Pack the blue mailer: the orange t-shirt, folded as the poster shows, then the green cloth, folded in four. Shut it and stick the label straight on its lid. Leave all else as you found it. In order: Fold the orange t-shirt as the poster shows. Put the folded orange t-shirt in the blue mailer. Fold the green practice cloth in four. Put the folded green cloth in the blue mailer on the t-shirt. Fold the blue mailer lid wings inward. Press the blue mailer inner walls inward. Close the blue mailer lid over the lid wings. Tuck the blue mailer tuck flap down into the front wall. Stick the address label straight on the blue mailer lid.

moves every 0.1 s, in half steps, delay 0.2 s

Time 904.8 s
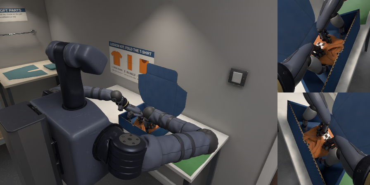C527 R517677477501600505514495599037t515521625i521573625m504573625r487574622l472576609e566621388 L498677495505600500401505485042t514480624i521423625m504423625r488426621l472424609e393625505

R506454497e506474497 L497454506i500503500m500503500
R507448496 L495446507
R507444496 L495444507
R506446495 L497446508m500501500
R507450496 L497450508e498474504
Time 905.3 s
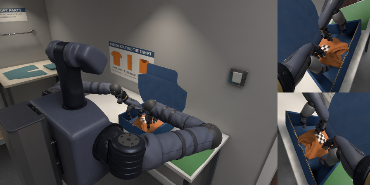C527 R519664476501600505514495599038t515521625i521573625m504573625r487574622l472576609e568614387 L497664497505600501401505485039t515480624i521427625m504426625r488426621l472424609e391619506

R506460497 L497460506e500478503
R504472499 L497472503e501486501
R501486499 L500488500
hold
R500500500
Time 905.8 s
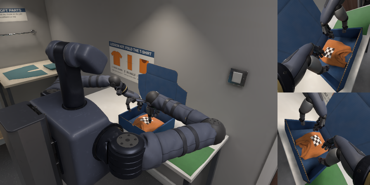C527 R520655475501600505514495599038t515521625i521573625m504573625r487574622l472576609e569609386 L497655498505600501401505485038t514480624i521427625m504427625r488426621l472424609e391615506

hold
R501500499 L501498499
R512496489 L512494492501500499500
R524492481503502500500 L523490484503498497500i500499500
R534488475506502500500 L532490476502496496500t501499500i500500501
R540488469506500500500r500499500l500499500 L537488472502494496500
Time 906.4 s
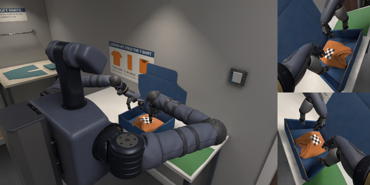C527 R523654473501600506514494599038t515521625i521573625m504573625r487574622l472576609e570608382 L499654497506600501401506485038t514480624i521427625m504427625r488426621l472424609e394615507

R544488465504500502500e520492439 L540488472503494494500i500501500
R547490466504502502500e517492439 L543488470503494494500r500501500l500501500
R551490464506502500500e515500433 L546490467503494494500
R554492462506502500500i500499500m500499500e512500430 L550492466503494494500i500501500
R559494458507502502500e510498421 L556494463505494493500i500501500m500501500
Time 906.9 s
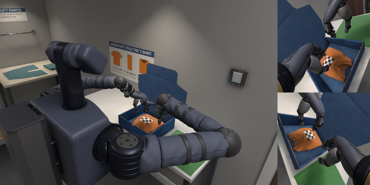C527 R535651464500599511515489598038t515521625i521573625m504573625r487573622l472575609e575608366 L511651488511599504403511480037t515479624i521427625m504427625r488427621l472425609e406616508

R562496455507502502500e506502417 L557496462505492493500i501500500
R564496458507502502500e501500421 L560496459505490493500i500499500
R566500457506500500500 L562500458505490493500
R570502455506500500500 L565504455506488495500
R573506453506502503500 L567506452507486496500e593504472
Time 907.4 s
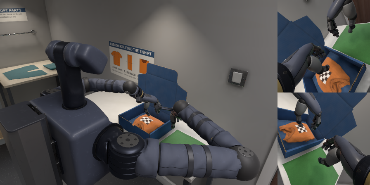C527 R552650452499598518517483597037t515521625i521572625m504573625r487573622l472575609e576608344 L527650478516598509406518472037t515479624i521427625m504428625r488427621l472425609e426619506

R576512450506502503500 L570512452506486495500e589502468
R575514451504502502500 L569512454506488495500e584508462
R572516457504502502500 L563516459507488496500e576514458
R564518464504502502500 L557518467506488495500e567512458
R555520472504502502500 L546520477506488495500
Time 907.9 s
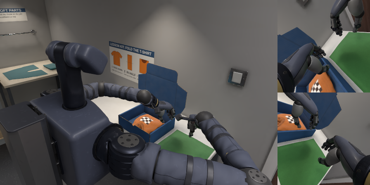C527 R573653439498597523519478596037t515521625i521572625m504573625r487573622l472575609e572608325 L546653466518597517411524462037t515479624i521427625m504428625r488427621l472425609e450622496

R549522480 L539520486504488496500
R540526491501502501500 L531528496504490499500
R531532496501504501500 L525536501503492500500
R525540501 L522542504501494499500
R522544504500504500500 L519544507501494499500
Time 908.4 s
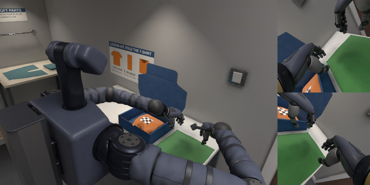C527 R586660435497597525521476595037t515521625i521572625m504573625r487573622l472575609e570610321 L557660463518596523415527454037t515479624i521427625m504428625r488427621l472425609e461625488

R518544505 L515542508501494501500
R513538505 L511536506500496500500e508512488
R507522505 L506522503e503504494
R501506501501502499500 L501506501
hold
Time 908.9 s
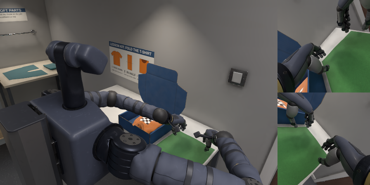C527 R590670436497597525523476594037t515521625i521572625m504573625r487573622l472575609e571613325 L561670464517596524418527450037t515479624i521427625m504428625r488427621l472425609e463629484

hold
hold
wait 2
L500498503
hold
L500500500
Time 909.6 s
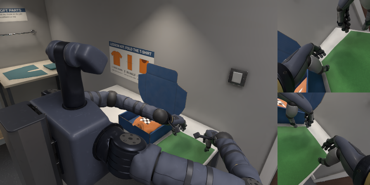C527 R590670436498597526524475594037t515521625i521572625m504573625r487573622l472575609e571613324 L561670464517595524417527451037t515479624i521427625m504428625r488427621l472425609e463629484

hold
R500500500
R503504503499498501500 L503504503501498501500
R510510508497498500500 L510510505500498503500
R514516512496498501500 L517516509498498504500
R518520514496496501500 L522520512498498507500
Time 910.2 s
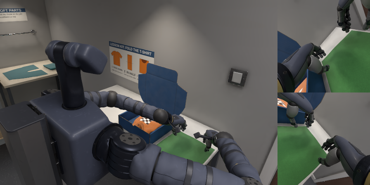C527 R591671437497597525523476594037t515521625i521572625m504573625r487573622l472575609e572613326 L562671465516596524418527450037t515479624i521427625m504428625r488427621l472425609e464630483

R518520516496496501500 L523522514497500508500
R520520517493496501500 L523520514495500507500
R519518518490496501500 L520518517495498507500
R517516519490496501500 L519516518494498511500
R517512519489496502500e508498541 L516512518492498512500
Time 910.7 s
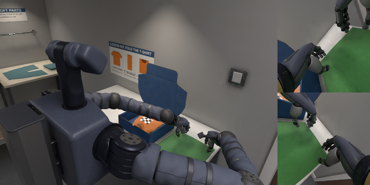C527 R596677441495598518519483597037t515521625i521572625m504573625r487573622l472575609e573616334 L568677469509597521417519448037t515479624i521427625m504428625r488427621l472425609e469630478

R516510518486498502500 L515508516491498511500
R515508516487498501500 L515508516492498510500
R511508515487498501500 L512506513492500510500
R509506513489498502500 L508504512492500510500e515486487
R507502510491498502500 L507502510494500508500e515482489
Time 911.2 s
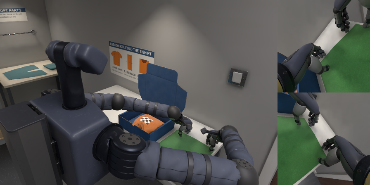C527 R600680445492600506517495598037t515521625i521572625m504573625r487573622l472575609e575616345 L572680473497599513416505446037t515479624i521427625m504428625r488427621l472425609e474628473

R504500507494498500500 L504500507e509486495
hold
L497500500500498500500
hold
L500500500
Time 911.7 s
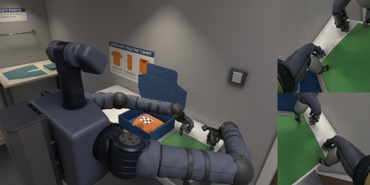C527 R601680447492600502515500599037t515521625i521572625m504573625r487573622l472575609e575616350 L573680474493599510416500445037t515479624i521427625m504428625r488427621l472425609e476625472

hold
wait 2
R500504500 L500504500
R500510500 L500510500
R500512500 L500514500
R500510500 L500512500
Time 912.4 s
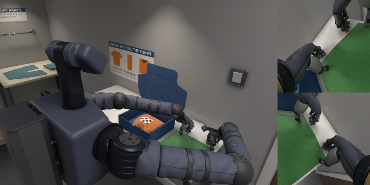C527 R601681446492600502515500599037t515521625i521572625m504573625r487573622l472575609e575616350 L573681474493599510416500445037t515479624i521427625m504428625r488427621l472425609e476626471

R500510500t500501500 L497512500
L497510500
Li501501500
Rr500496500l500497500 Lt500498500i500503500m500502500r500502500l500502500
R501512499t501506499i500497499m500499500r500493500l500494500 Lt500492499i500504500
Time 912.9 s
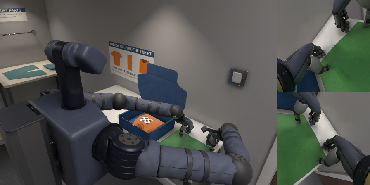C527 R601682447492600502516499599037t515521624i521572625m504572625r487573622l472575609e575617350 L573682474494599511416501445037t515479624i521427625m504428625r488427621l472425609e476626471

Rt501513498i500493499m500497500r500494500l500494500 L501508501t501482496i500509499m500505499r500502500
R500510500t502520495i500490498m500495499 L500508503t502475493i500514497m500507498
Rt501517495i500491498m500495499r500498500l500498500 Lt501484495i500512497r500506500l500506500
R501502501500500500500t499492502i500504501m500500501r500504500l500503500 L501502501500500500500t499514504i500497501m500497501r500501500l500501500
Rl500504500 Lt498520506i501490503r500499500
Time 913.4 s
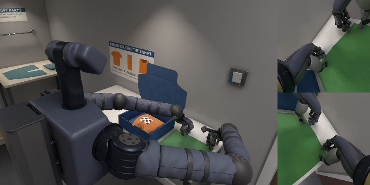C527 R601682447492600502515499599012t516538621i521563624m504568624r487566622l472569609e575617350 L573682475494599511416501445005t517456619i521438623m504435624r488430621l472428609e476627471

R501500499 L500498500i501488503
Rt500493501m499503502 Lt500508501i501491502
Lt500504500
Rt500497500 Lt500501500
Rm500502501
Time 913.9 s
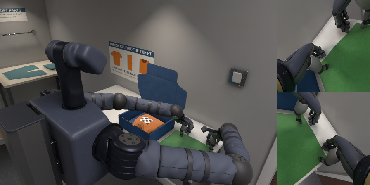C527 R601682447492600502515499599031t515524624i521570625m504569625r487571622l472573609e575617350 L573682474495599511416501445033t515477624i521429626m504430625r488429621l472428609e476626471

Rt500501500i500499500m500501501r500499500l500499500 Lt500499500i500499500m500501500r500501500l500501500
R500504500500500500500t500504500m500499500r500493500l500494500 L501506501t500496499i500503499r500504500l500502500
R501508499501500499500t501509498i500496499m500498499 L499506501501500499500t500499500r500501500l501500500
R500508497503500497500t500501500i500499500m501500500r500501500l501500500 L497508500
R500510497504500499500i500501500r500504500 L497508500501500499500r500502500l500503500
Rt499495501l500504500 L499508501501500499500t500496500i499502500m500502500r500505500l500505500
R500510500500500500500i500501500 L500510503501500499500t500502501i500501500m500501500r500499500l500499500
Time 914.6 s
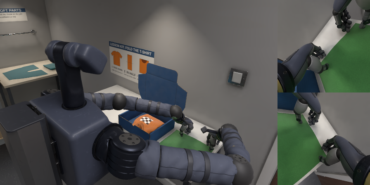C527 R601682447494600504515497599024t515528623i521567625m504568625r487567622l473569610e575617349 L573682474496599512416503445028t515474624i521431625m504431625r488431621l473429609e475627472

Rt500495501m499500500 Lt500503501l500497500
Rm499499500r500499500l500499500 L500510503t500502500m500501500r500499500l500499500
R501508499t500499501r500494500l500494500 Lt500498500r500505500l500505500
Rt501506499i500496499m500497499 L500508503t501494499i500503500m500502500
Rt500501500i500499500m500499500 L500508503t501489498i499505499m500503499
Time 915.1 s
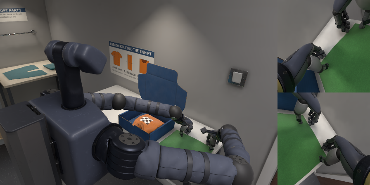C527 R601682447494600505516496599026t515528623i521569625m504569625r487569622l472571610e575617349 L573682474497599512416504446026t515473624i521432625m504432625r488432622l472430609e475627472

Rt501507498i500495499m500497499l500498500 Lt501487497i499506499m500503499r500502500l500502500
Rt500497501i500502500m500501500 Lt502484495i499508498m500505498r500502500l500502500
Rt501508498i500496499m500497499r500499500 L501506501t501487496i500507498r500502500l500502500
R500506500t501517495i499491498m500495499 L500506500t500494498i500505499r500503500l500502500
Rt502522492i499488497m500493498 L500506500t498514505i501493503m500497502r500499500l500499500
